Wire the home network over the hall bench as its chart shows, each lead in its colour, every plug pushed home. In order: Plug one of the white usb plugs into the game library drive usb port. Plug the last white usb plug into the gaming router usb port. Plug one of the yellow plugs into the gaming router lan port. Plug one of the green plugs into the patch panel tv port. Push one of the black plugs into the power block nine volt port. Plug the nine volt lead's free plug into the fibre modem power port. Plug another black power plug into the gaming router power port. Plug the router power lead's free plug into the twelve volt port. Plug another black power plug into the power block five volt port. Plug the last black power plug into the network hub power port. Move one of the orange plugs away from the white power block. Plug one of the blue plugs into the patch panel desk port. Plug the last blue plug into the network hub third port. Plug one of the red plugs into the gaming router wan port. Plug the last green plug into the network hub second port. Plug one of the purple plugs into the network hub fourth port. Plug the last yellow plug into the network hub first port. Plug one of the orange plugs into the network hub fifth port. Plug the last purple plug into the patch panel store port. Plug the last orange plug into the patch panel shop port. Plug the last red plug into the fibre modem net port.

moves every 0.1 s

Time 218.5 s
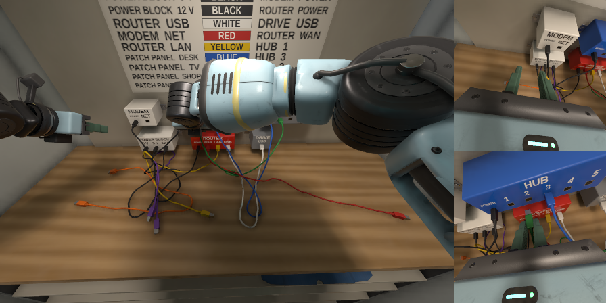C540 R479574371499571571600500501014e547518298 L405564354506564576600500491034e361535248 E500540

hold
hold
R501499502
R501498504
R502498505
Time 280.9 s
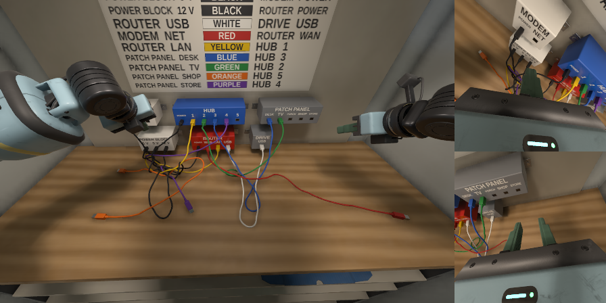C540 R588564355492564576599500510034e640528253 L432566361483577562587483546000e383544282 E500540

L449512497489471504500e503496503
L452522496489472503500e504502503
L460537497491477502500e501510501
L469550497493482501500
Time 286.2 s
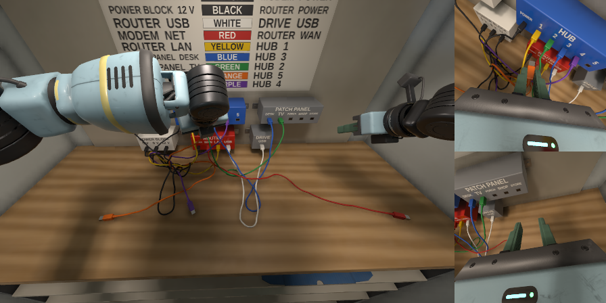C540 R589564355492564576599500510034e641528252 L478566357475575561592500538014e420525298 E500540

hold
hold
hold
hold
hold
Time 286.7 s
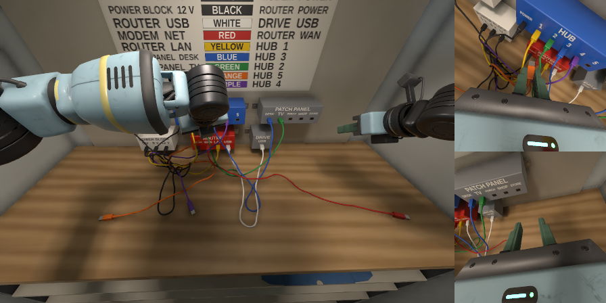C540 R589564355492564576599500510034e641528252 L477566357475575561592500539014e420525298 E500540

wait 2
L501500500
L504500500500501500500
L506501500500503500500
L507501501500503500500
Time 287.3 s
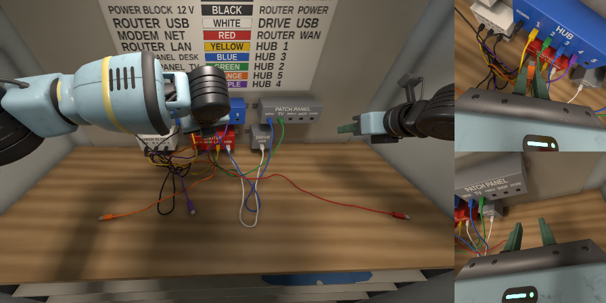C540 R588564355492564576599500510034e641528252 L479567357476575562593500536014e420525299 E500540

L507500501501503500500
L507500501501503500500
L506500501
L506501501500502500500
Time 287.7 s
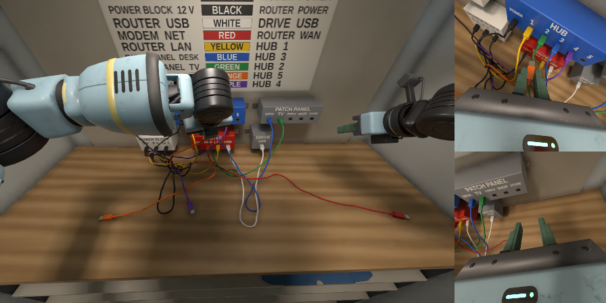C540 R589564355492564576599500510034e641528252 L481567358478574564594500533014e421525299 E500540

L507501501500503500500
L507501500501503500500
L507500500501503500500
L507500501501503500500
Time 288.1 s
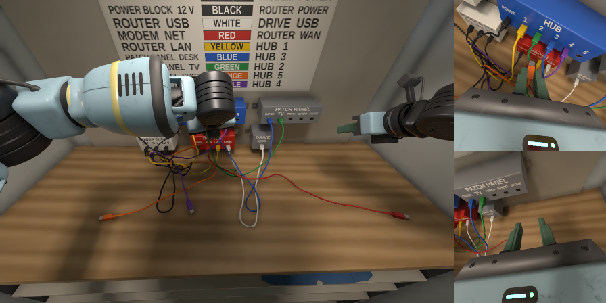C540 R589564355492564576599500510034e641528252 L484567358480573565596500529014e422526299 E500540

L507500501500503500500
L508501501500502500500
L508501501501502500500
L507500501501503500500
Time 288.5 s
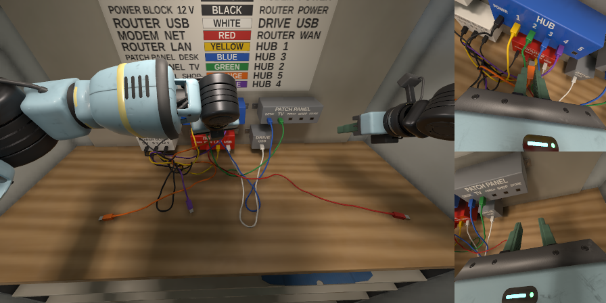C540 R589564355492564576599500510034e641528252 L487568359483572567597500524014e424526300 E500540

L506500500500503500500
L506500500500503499500
L507500501501502499500
L507500501501502500500
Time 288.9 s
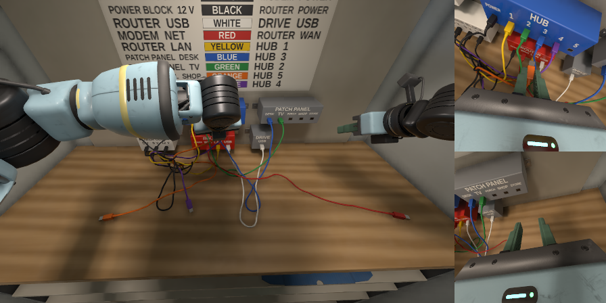C540 R589564355492564576599500510034e641528252 L489568360486572568598500520014e424527300 E500540

L508500501501503500500
L507500501
L507500501500502500500
L507501501500503500500
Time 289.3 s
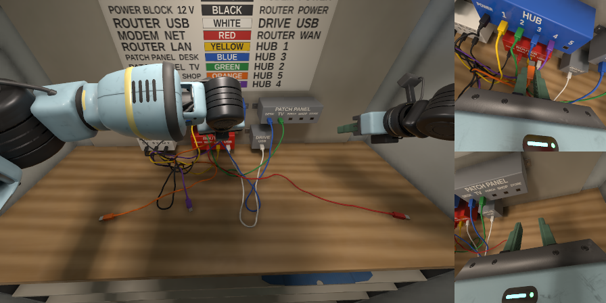C540 R589564355492564576599500510034e641528252 L491569360488572569598500517014e426527300 E500540

L507501501501503499500e501499500
L507500501501503499500e503497500
L507500500501503500500
L507500500500503500500
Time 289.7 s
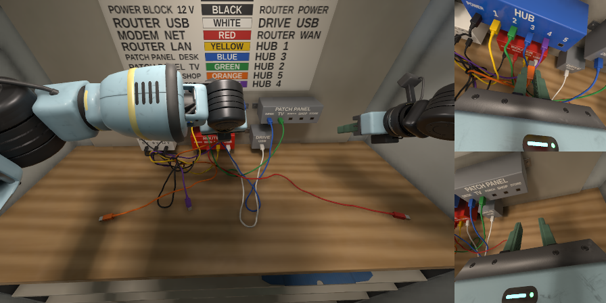C540 R589564355492564576599500510034e641528252 L494569361491571570599500512014e426527300 E500540

L507500501500502500500
L507500501501502500500
L508501501501503500500
L508501501
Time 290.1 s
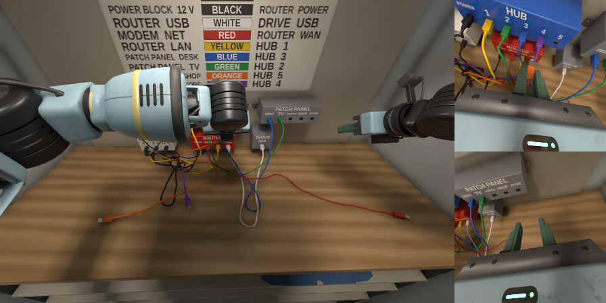C540 R589564355492564576599500510034e641528252 L497570361494570571600501508014e428527301 E500540

L507500502500502499500
L507500502501502499500
L506500502501502500500
L507501501500502500500
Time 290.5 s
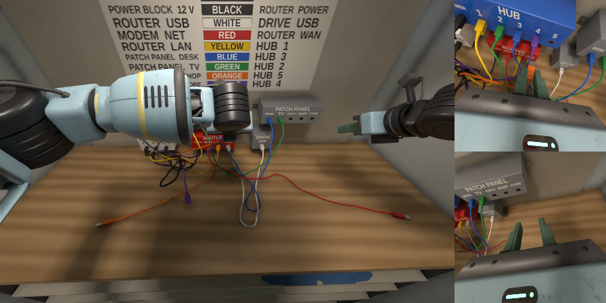C540 R589564355492564576599500510034e641528252 L499570362496570572600501505014e429528301 E500540

L507501502500502499500
L507501502500502499500
L507501502
L507501502500501500500
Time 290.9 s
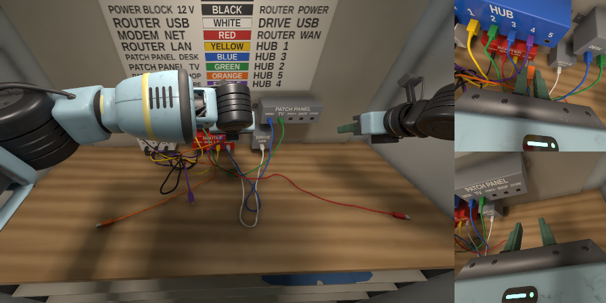C540 R589564355492564576599500510034e641528252 L501570363498570572600500503014e430529301 E500540

L506501503
L506501503
L506501503501501499500
L506501503
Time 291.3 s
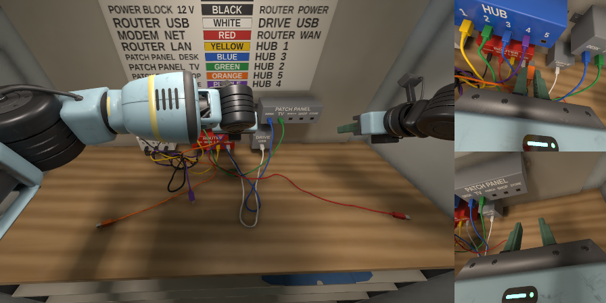C540 R589564355492564576599500510034e641528252 L503571365499569572600500502014e432530302 E500540

L506501503
L506501504
L506501504
L506501504
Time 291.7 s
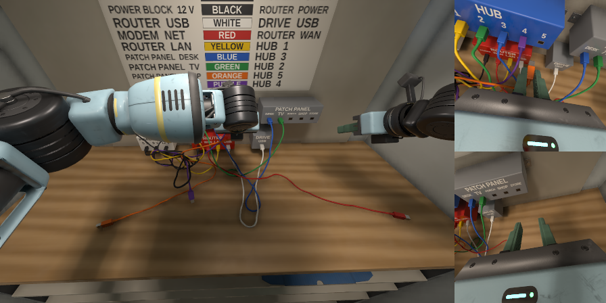C540 R589564355492564576599500510034e641528252 L505572367499569572600500501014e434530302 E500540

L506501503
L506501503
L506501504
L506501504
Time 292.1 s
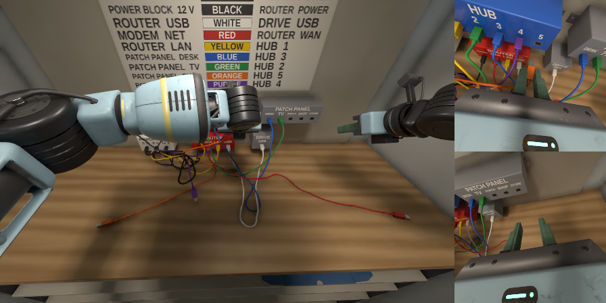C540 R589564355492564576599500510034e641528252 L507572368499569572600500501014e436531302 E500540

L506501504
L506501503
L506501504
L506501504
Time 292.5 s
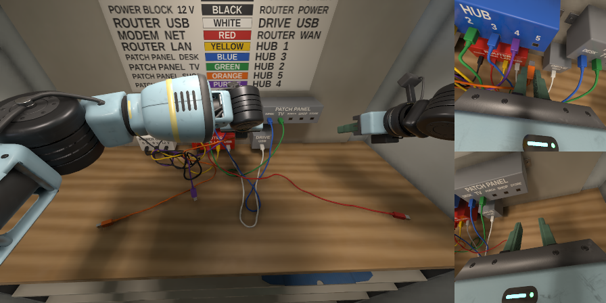C540 R589564355492564576599500510034e641528252 L508573370499569572600500501014e438532302 E500540

hold
hold
L501500500500500500500
hold
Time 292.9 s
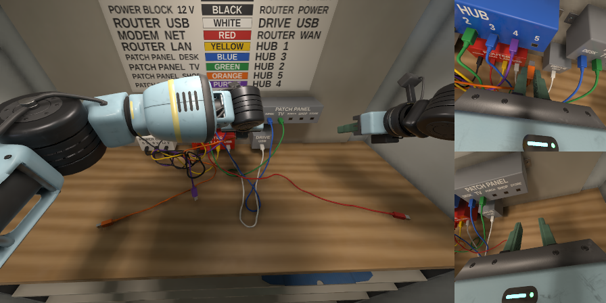C540 R589564355492564576599500510034e641528252 L508573371499569572600501501014e439532302 E500540

hold
hold
hold
hold
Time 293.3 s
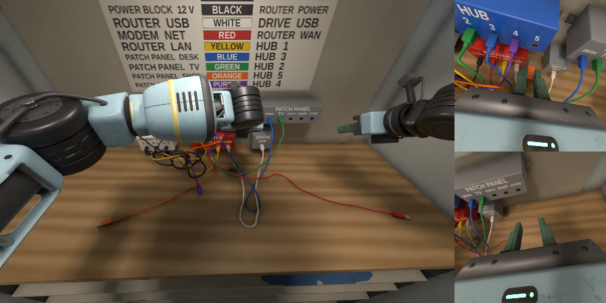C540 R589564355492564576599500510034e641528252 L508573371499569572600501501014e439532302 E500540

hold
hold
hold
hold
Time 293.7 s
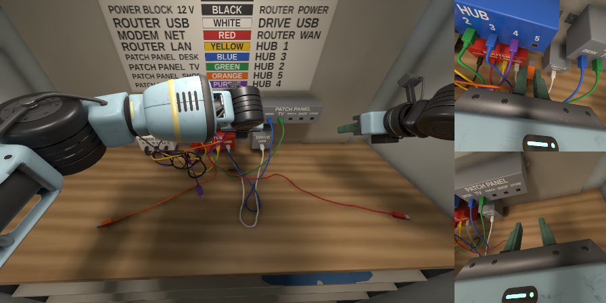C540 R589564355492564576599500510034e641528252 L508573371499569572600501501014e439532302 E500540

hold
hold
hold
hold
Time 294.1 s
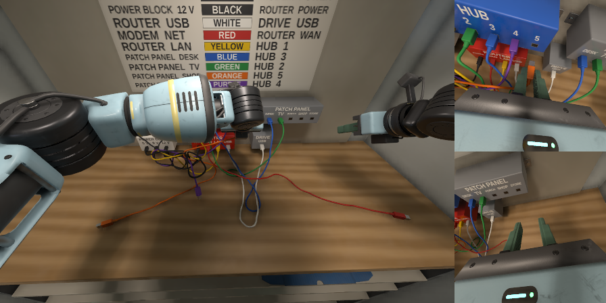C540 R589564355492564576599500510034e641528252 L508573371499569572600501501014e439532302 E500540

hold
hold
hold
hold
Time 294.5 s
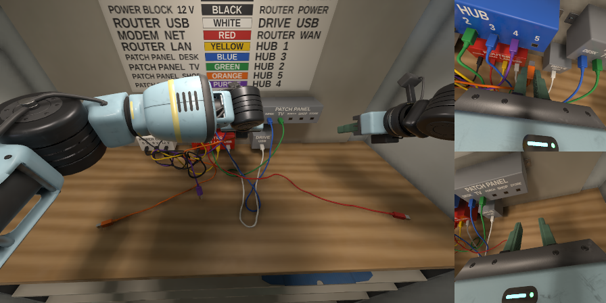C540 R589564355492564576599500510034e641528252 L508573371499569572600501501014e439532302 E500540

hold
hold
hold
L501499500
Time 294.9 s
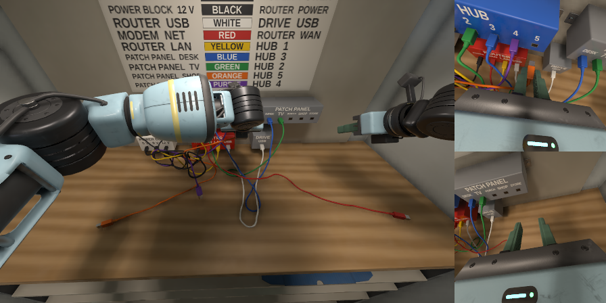C540 R589564355492564576599500510034e641528252 L508573371499569572600501501014e439532302 E500540

L501498501
L501496503
L502495504
L502496504
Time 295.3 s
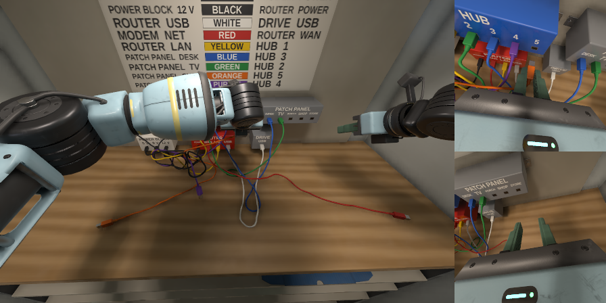C540 R589564355492564576599500510034e641528252 L508572372499569572600501501014e439532302 E500540

L502496504500500499500
L502496504
L502496504
L502497505
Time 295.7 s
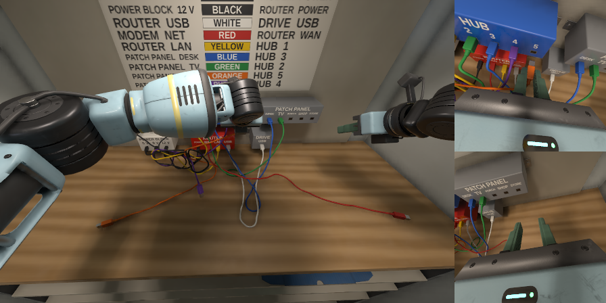C540 R589564355492564576599500510034e641528252 L508571374499569572600500501014e440532302 E500540

L502498506
L502499505
L502499505
L502499505
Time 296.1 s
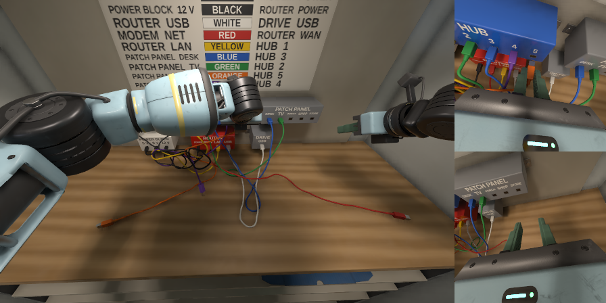C540 R589564355492564576599500510034e641528252 L508571376499569572600500501014e441532302 E500540

L502499505
L502499506
L502499506
L503500505
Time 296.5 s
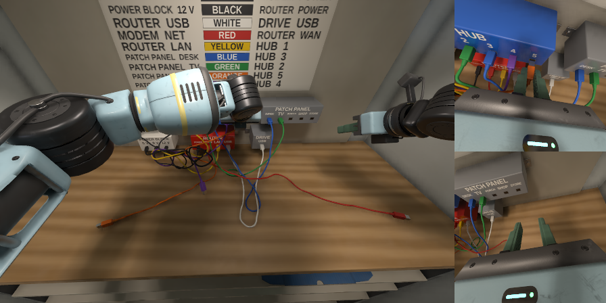C540 R589564355492564576599500510034e641528252 L508571379499569572600500501014e442533302 E500540

L502500505
L502500506
L502499506
L502499507
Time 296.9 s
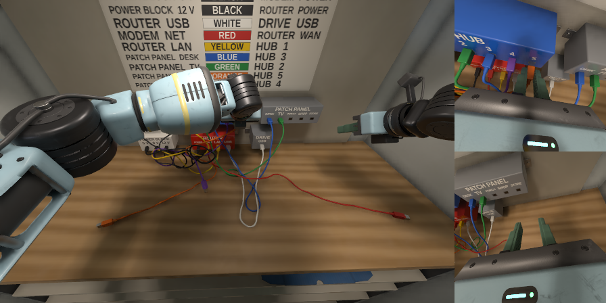C540 R589564355492564576599500510034e641528253 L508571380499570572600500501014e443533303 E500540

L502500508501500499500
L502500509
L502500510
L502500512
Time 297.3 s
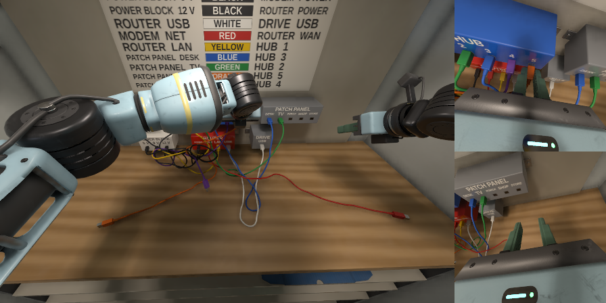C540 R589564355492564576599500510034e641528253 L508571382499570571600501501014e444534303 E500540

L501501502500500500500
L501500502501500499500
L502500502501500499500
hold
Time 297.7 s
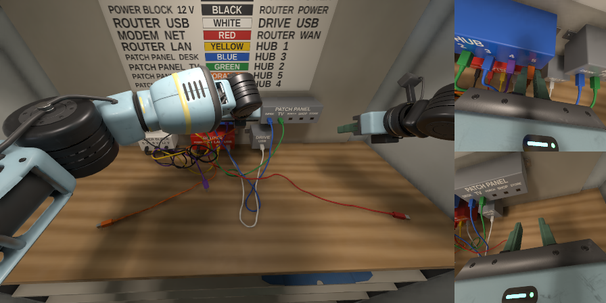C540 R589564355492564576599500510034e641528253 L508571381499570572600501501014e443534303 E500540

hold
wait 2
L502500504501500499500
L502500506
L502500508
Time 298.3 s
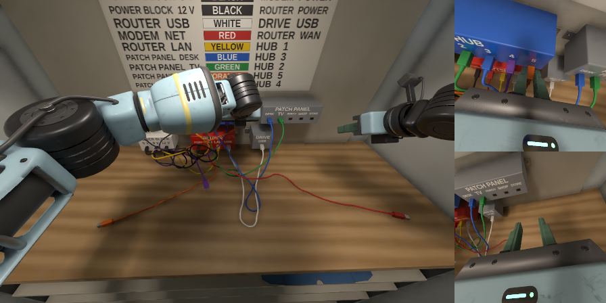C540 R589564355492564576599500510034e641528253 L508571381499570572600501501014e444534303 E500540

L502500509
L502500511
L502500512
L502500513
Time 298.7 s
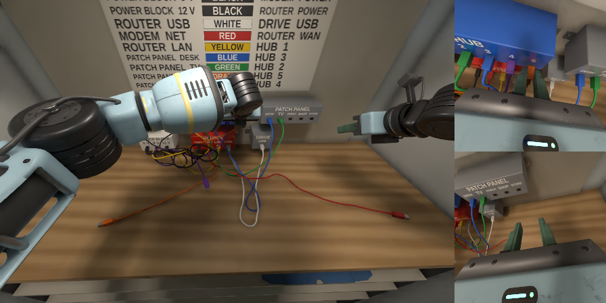C540 R589564355492564577599500510034e641528253 L508571382498571571600501501014e445534303 E500540

hold
L502500512
hold
hold
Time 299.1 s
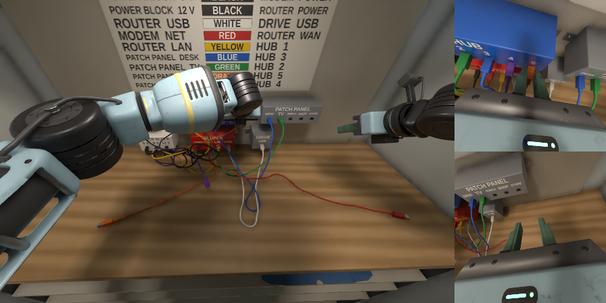C540 R589564355492564576599500510034e641528253 L508571383498570571600501502014e445534303 E500540

hold
hold
hold
hold
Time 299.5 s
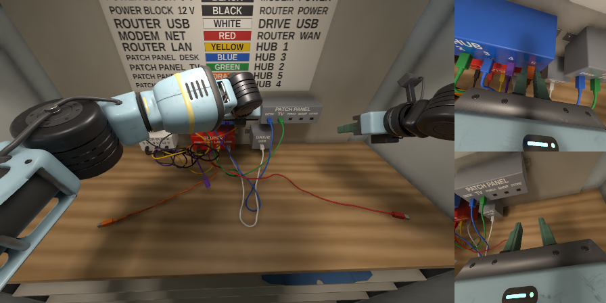C540 R589564355492564576599500510034e641528253 L508571383498570571600501502014e445534303 E500540

hold
L502499505
L502499502
hold
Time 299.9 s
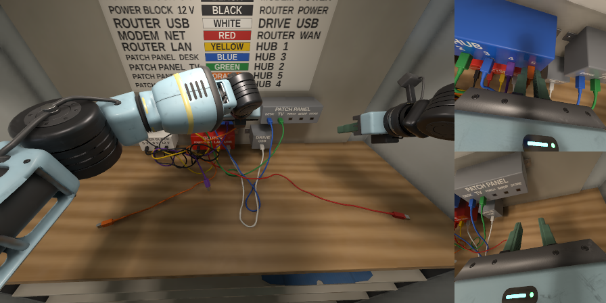C540 R589564355492564576599500510034e641528253 L508571382499570572600501501014e444534303 E500540

L502499502
hold
hold
L501500500500500500500
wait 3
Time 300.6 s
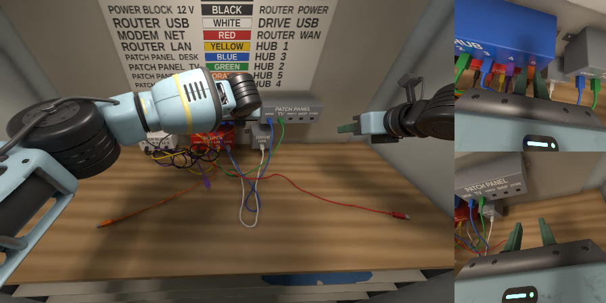C540 R589564355492564576599500510034e641528252 L508571382499569572600501501014e444534303 E500540

L500500500500500500500
hold
hold
hold
L501500500500499500512
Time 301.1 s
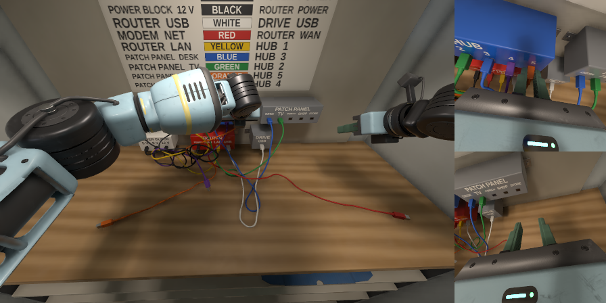C540 R588564355492564576599500510034e641528252 L508571382499569572600501501014e443534303 E500540

hold
hold
L499500500
hold
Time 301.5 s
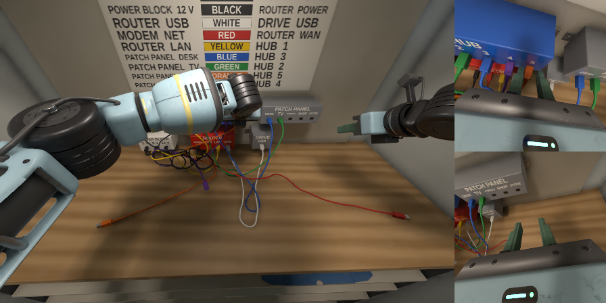C540 R588564355492564576599500510034e640528252 L508571382498569572600501501026e444534302 E500540

L499494496500500499500
L501486488500501499503
L500479479499504499500
L499476471496509500506
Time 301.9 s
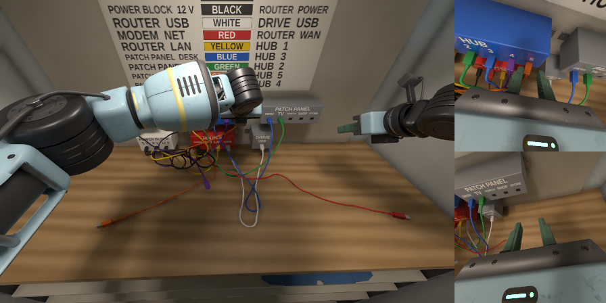C540 R588564355492564576599500510034e640528252 L508566377501569572600500499029e440532302 E500540

L496483472492517501500
L495495478489524502506e469496497
L494505485488528503500
L493508487488530504504
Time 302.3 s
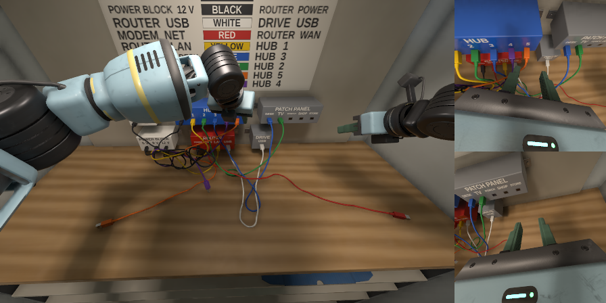C540 R589564355492564576599500510034e641528252 L506563367520579558595500468041e428529301 E500540

L492508487489530505500
L492507487491530506500
L492505487494531506500
L491504488496531505500
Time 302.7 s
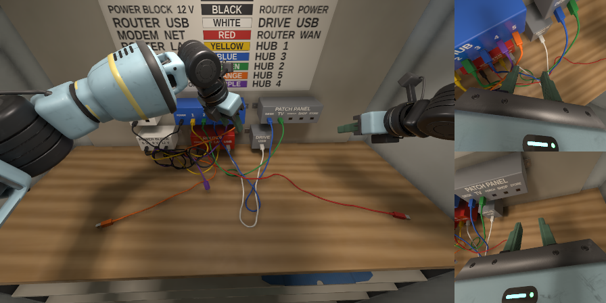C540 R588564355492564576599500510034e641528252 L503566361533588533571500429045e423534301 E500540

L490502488498531503500e492505499
L490501487499532503500e494504499
L490500487500532503500e497504500
L490501487500532502500e498505500
